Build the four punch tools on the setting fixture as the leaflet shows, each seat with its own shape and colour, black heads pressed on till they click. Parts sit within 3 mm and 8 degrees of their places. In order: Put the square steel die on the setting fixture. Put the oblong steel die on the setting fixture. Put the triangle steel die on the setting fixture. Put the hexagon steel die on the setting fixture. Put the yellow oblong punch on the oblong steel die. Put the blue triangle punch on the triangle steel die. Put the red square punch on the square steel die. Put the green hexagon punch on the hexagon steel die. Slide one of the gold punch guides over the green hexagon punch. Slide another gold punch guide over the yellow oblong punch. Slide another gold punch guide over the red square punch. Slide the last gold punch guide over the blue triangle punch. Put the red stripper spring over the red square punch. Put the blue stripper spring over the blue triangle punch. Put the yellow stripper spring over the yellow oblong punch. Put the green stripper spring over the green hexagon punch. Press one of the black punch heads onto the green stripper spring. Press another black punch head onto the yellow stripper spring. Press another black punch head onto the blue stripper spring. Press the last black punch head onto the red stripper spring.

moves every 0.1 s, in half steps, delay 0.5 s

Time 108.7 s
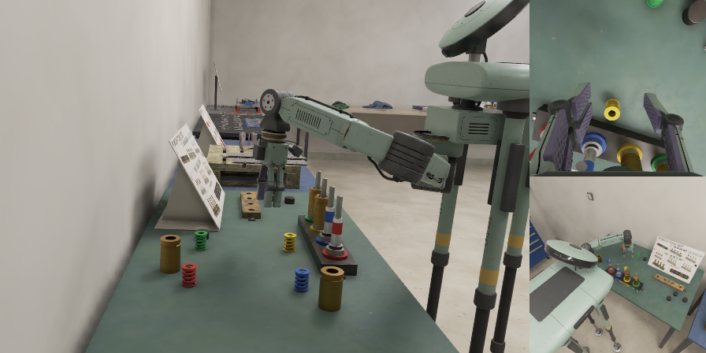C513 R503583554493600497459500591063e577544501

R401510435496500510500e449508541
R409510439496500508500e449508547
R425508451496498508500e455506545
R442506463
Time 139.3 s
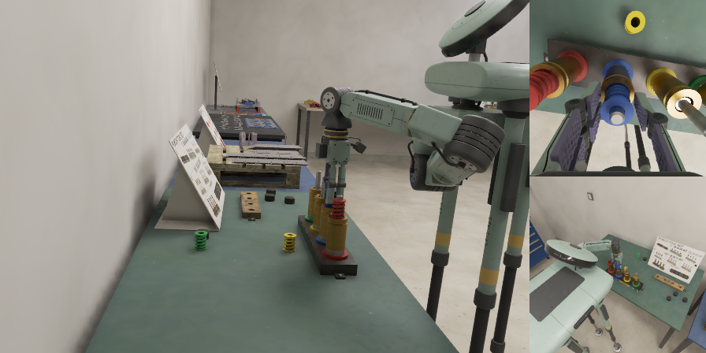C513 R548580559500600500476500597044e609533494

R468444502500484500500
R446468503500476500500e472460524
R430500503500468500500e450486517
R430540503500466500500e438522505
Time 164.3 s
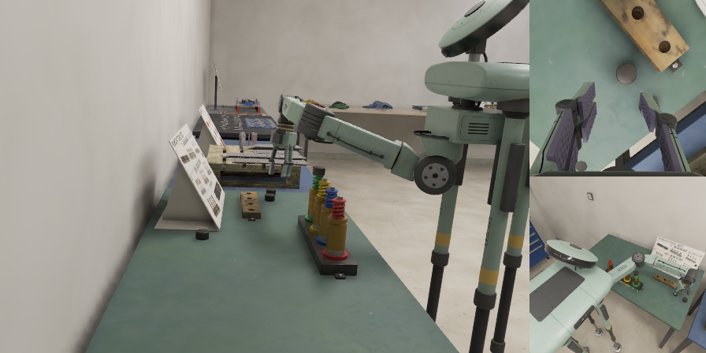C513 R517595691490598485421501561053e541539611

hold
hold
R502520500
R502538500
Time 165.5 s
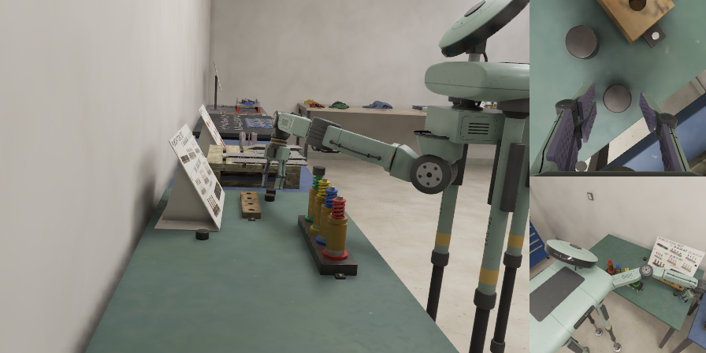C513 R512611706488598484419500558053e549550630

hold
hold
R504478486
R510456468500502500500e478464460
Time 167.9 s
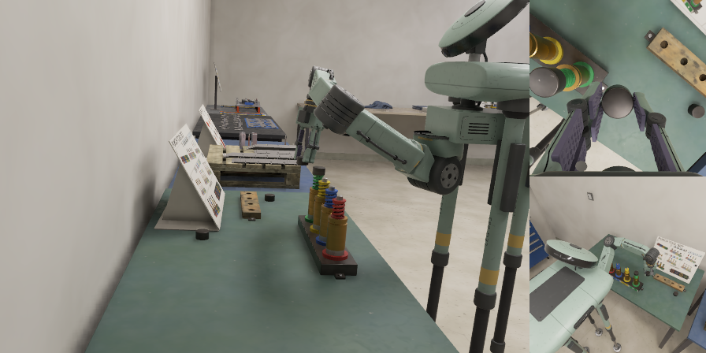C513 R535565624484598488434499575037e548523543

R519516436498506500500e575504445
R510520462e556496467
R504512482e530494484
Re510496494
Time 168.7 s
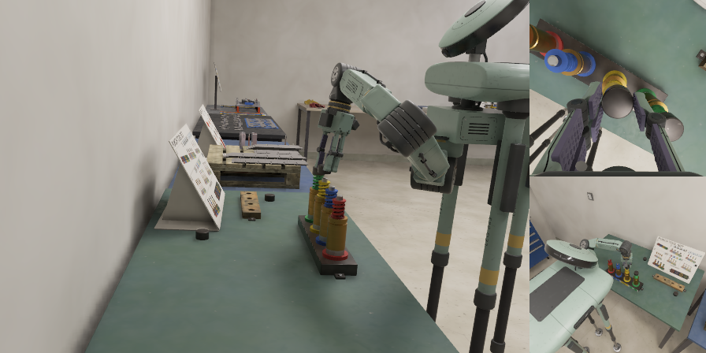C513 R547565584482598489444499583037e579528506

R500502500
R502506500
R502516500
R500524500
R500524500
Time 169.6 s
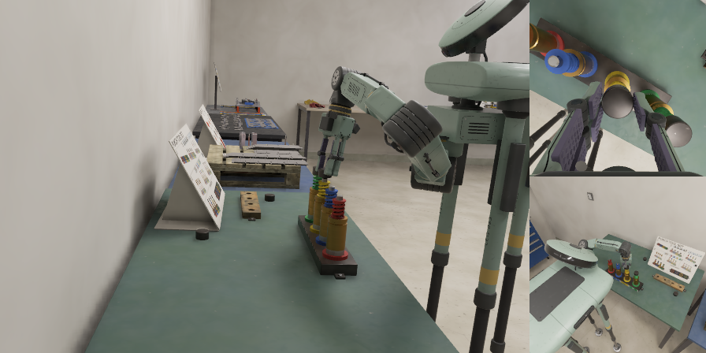C513 R547567583482598488444500583037e580529505

R500506500
R500498500
R500490500
R500482500
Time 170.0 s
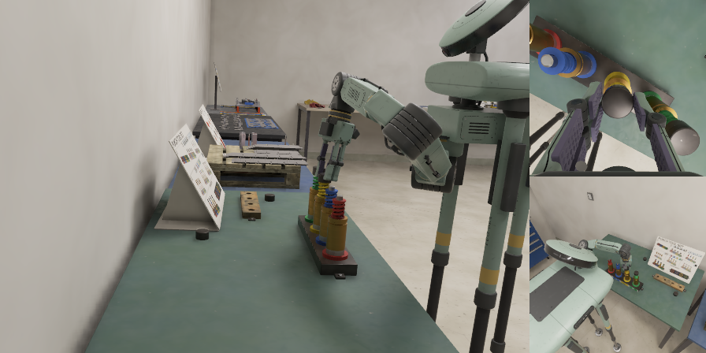C513 R547570583482598488443499582037e580530505

R500482500
hold
R500494502
hold
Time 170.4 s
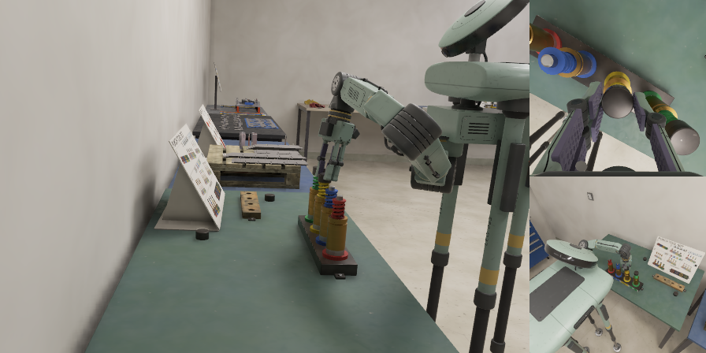C513 R547570583482598488444500583037e580530505

hold
hold
R500506500
R500516500500500500517
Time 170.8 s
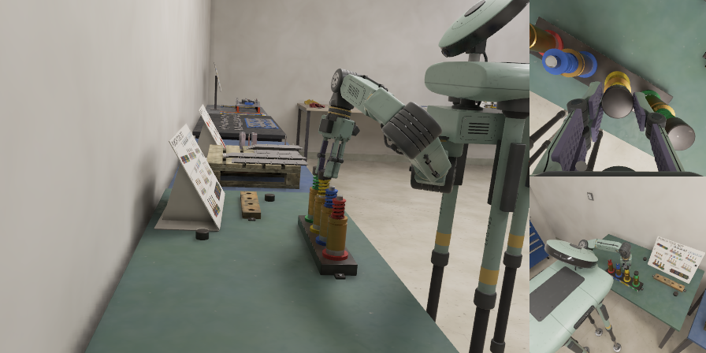C513 R547568583483598488444500583037e580529505

R502512500
R502502500
hold
hold
hold
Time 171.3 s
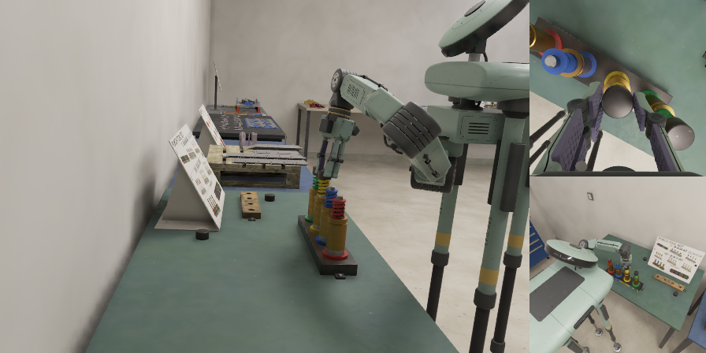C513 R547569583483598488444500583037e580529505

R500496500
R498478504
R494458514500502498500
R488464538502504498500
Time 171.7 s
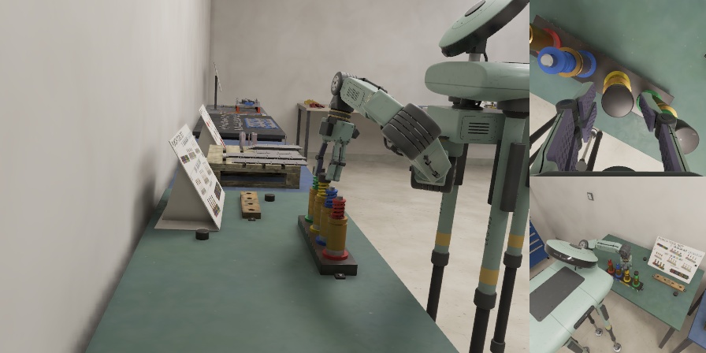C513 R547570583482598488444500583054e580530505

R477480562502504498500
R467492586502506496500e443462567
R463498604504508494500e429470581
R461502614504508494500e407500593
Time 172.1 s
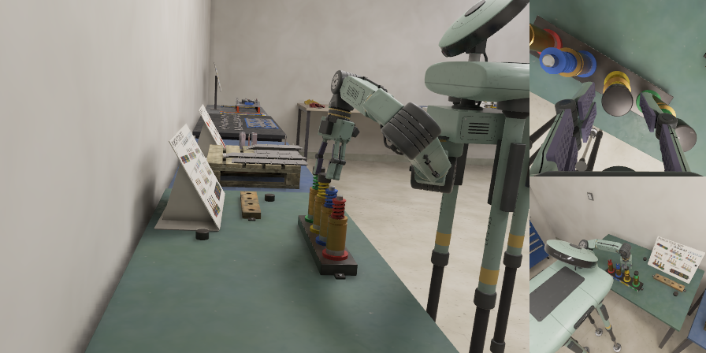C513 R547568583482598488444500583054e580529505

R461508612504508496500e413512593
R461526610504508496500e431510589
R463542604504508496500e443512583
R463554602506508496500e447520581
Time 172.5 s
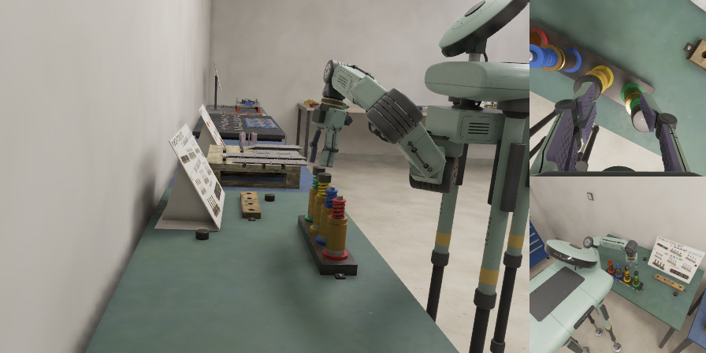C513 R542563596485598490446500584054e571522516

R463558600506508496500
R465560598504508496500
R465562598504508496500
R463562598504508498500e467538586
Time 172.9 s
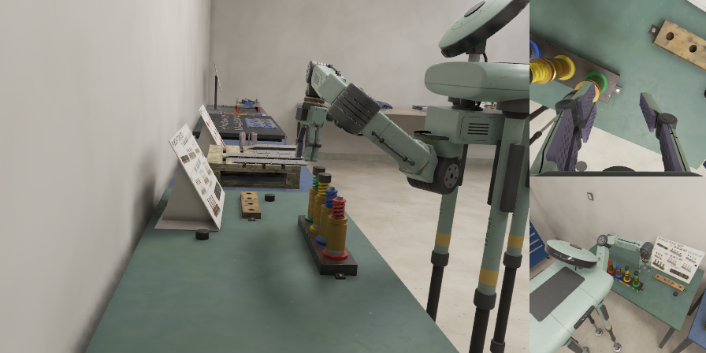C513 R534565621489599493452501587054e553522537

R463562600504508496500e473540590
R465562602504508496500e479544592
R465562598504506496500e485546590
R467558590504506496500e491544586
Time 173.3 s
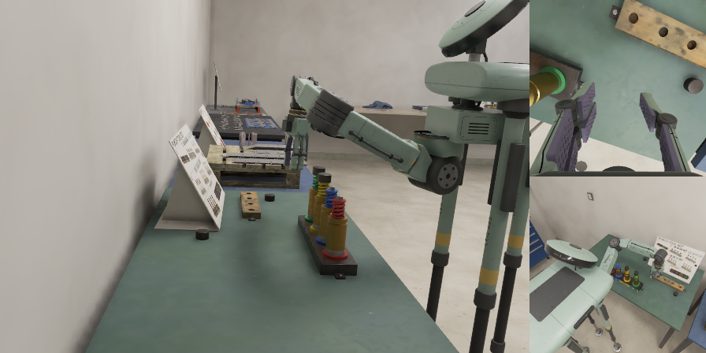C513 R526577643493600495457501590054e542527557

R469552582504506498500e497542580
R477540562504506500500e501530560
R483530542
R492514522502502500500
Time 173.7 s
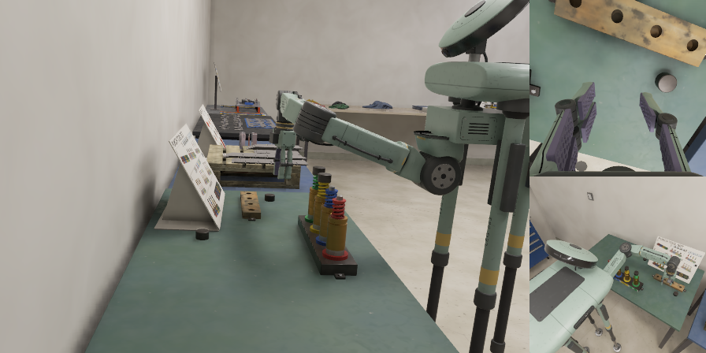C513 R518590665497600497462501593054e535536577

hold
R500502500
hold
hold
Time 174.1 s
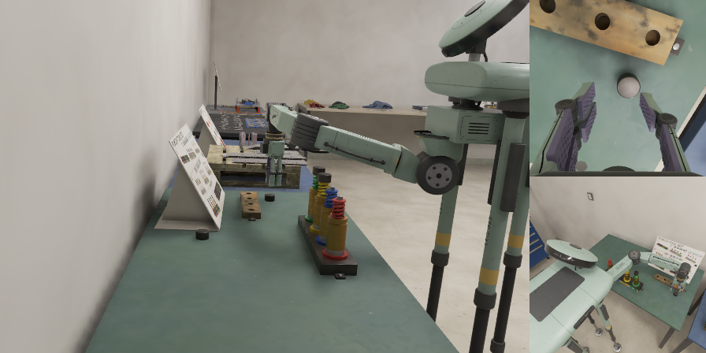C513 R512601682500600499466501594054e535545595

hold
R502518500
R502538500
R502546500
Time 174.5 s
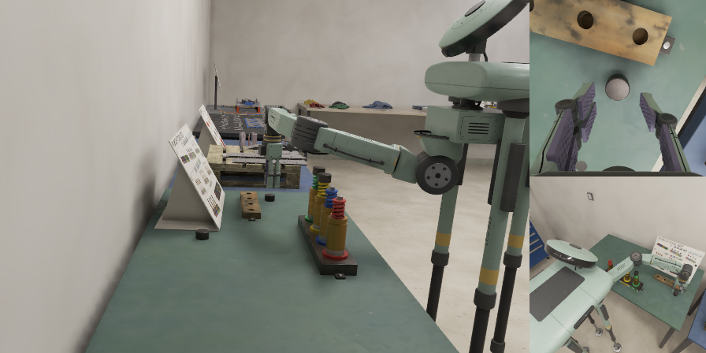C513 R511603685500600500467500594054e535546598

R500542500
R500534500
R500524500500500500460e500504498
R500514500500500500460
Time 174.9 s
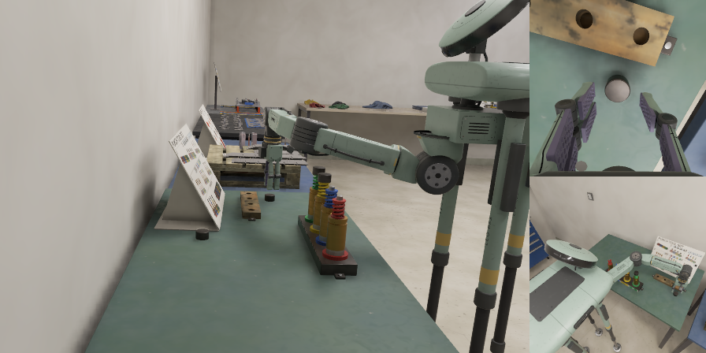C513 R511606685500600500467500594054e535547598

R502506500500500500460
R502502500500500500460
R500500500500500500460
hold
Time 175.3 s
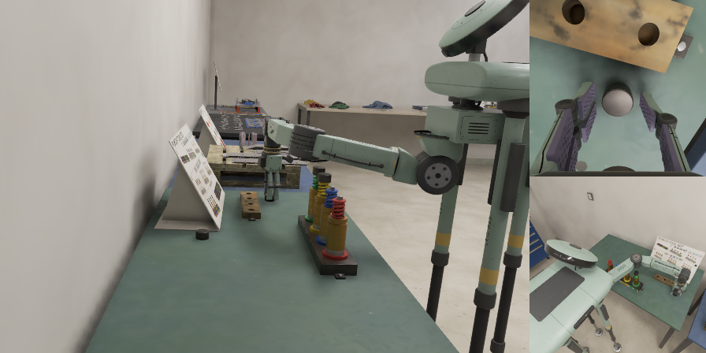C513 R511614685500600500467500594054e534552597

hold
R504476484
R510452466
R517436440
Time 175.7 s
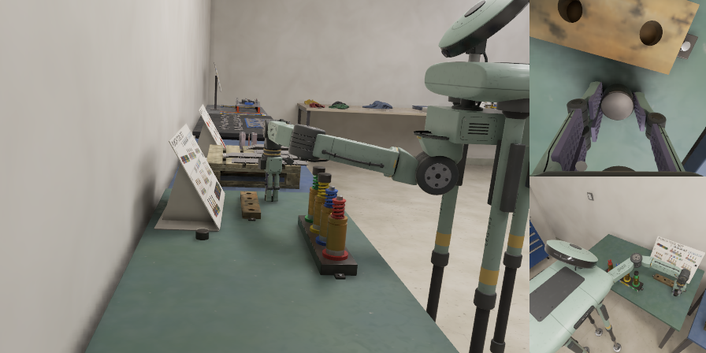C513 R511616685500600500467500594037e534552597

R525432416e499456412
R529428402e505452400
R529426398e513454400
R529426396e519460402
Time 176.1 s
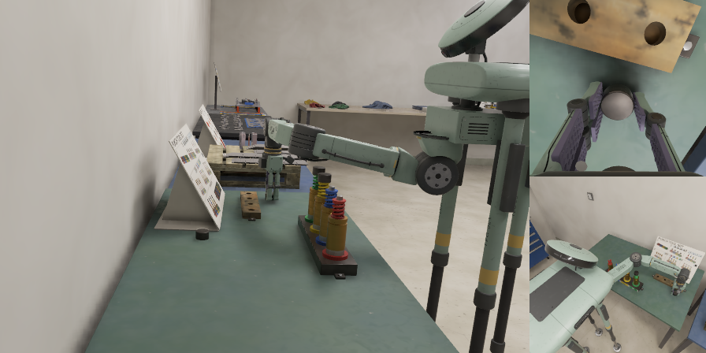C513 R512612683500600500467500594036e534551596

R531426396e527460402
R531426396e533464404
R531428396e539466406
R531428398
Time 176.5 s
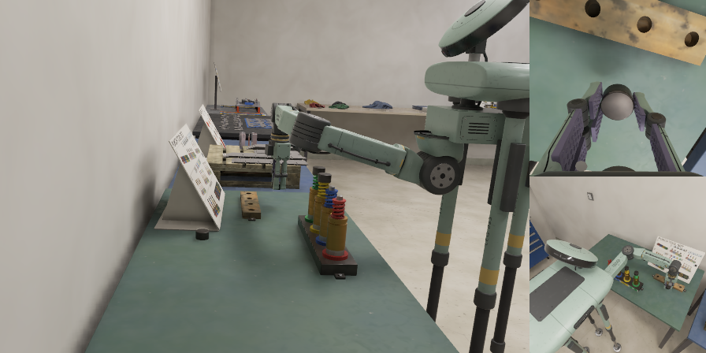C513 R517597664499600501467499595036e534542578

R531426398
R531430396
R531440392
R533460386e563502409
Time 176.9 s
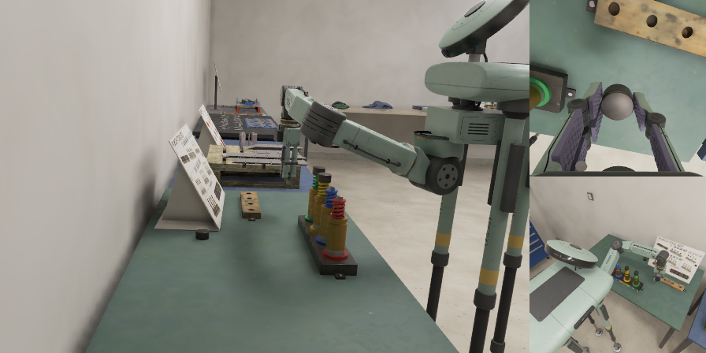C513 R524582642499600501467499594036e539533556

R535480382e569516405
R538492376e583518403
R538498374e601510407
R538498376e621496415
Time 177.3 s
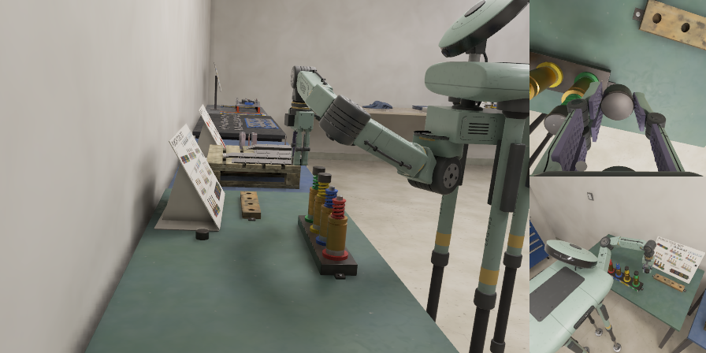C513 R531566619499600501467499594036e549529536

R538500376e627502426
R533504388e623502444
R527510402e615500459
R521516428e592496475
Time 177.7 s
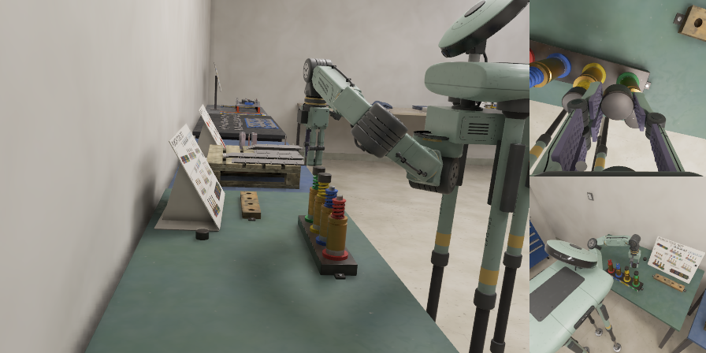C513 R538563593499600501467499594036e565531515

R515520456e556504485
R506514482e522506492
Re504502498
hold
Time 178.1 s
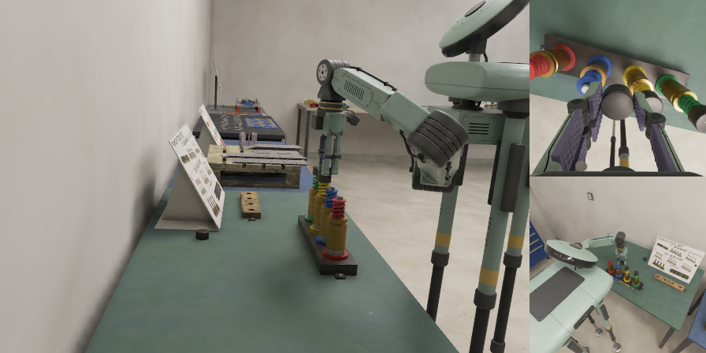C513 R546564567499600500467500594036e592532498

hold
R500502500
R500508498
R500516498
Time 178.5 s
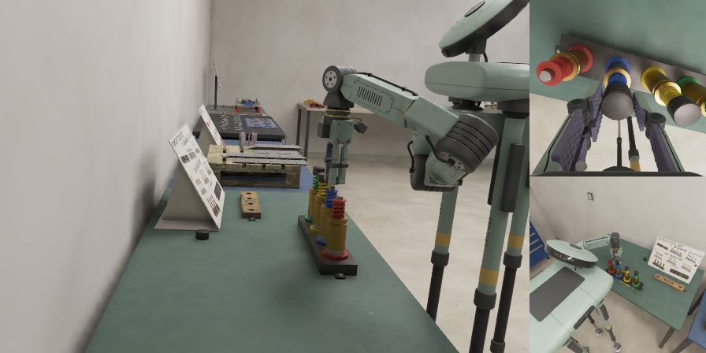C513 R548567559500600500467500594036e606533494

R500522500
R502524502
R500524500
R500522500
